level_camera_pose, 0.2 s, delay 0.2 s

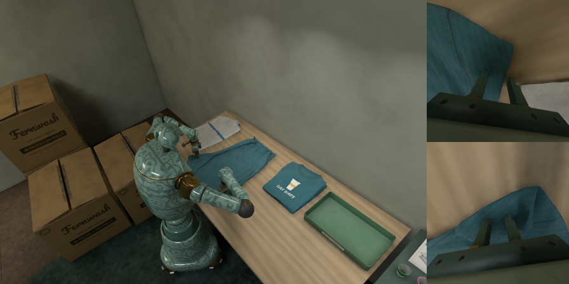R -104 1411 1020, -1 100 0, -81 -1 -58, 30. L -332 1413 1420, -1 100 -8, -4 8 100, 42. Base. Camera 1428, -10 67 74, 99 14 0
R474853505499600500419499442030 L417853605499600492496508600042 B500500500

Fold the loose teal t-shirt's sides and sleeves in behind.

R474853505499600500419499442027 L417854605499600492496508600039
